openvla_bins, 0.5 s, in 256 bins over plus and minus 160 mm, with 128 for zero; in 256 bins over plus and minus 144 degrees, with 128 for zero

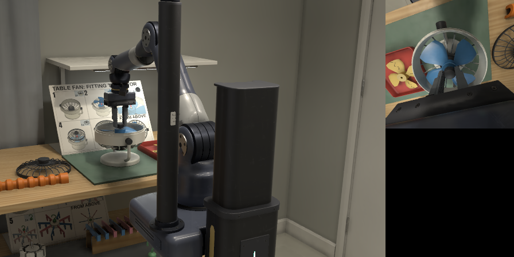R -276 -18 1813, -3 97 23, -84 10 -53, 27. Base. Camera 1416, 3 -97 -24

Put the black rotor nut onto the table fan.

128 129 128 126 173 139 1 128 128 128
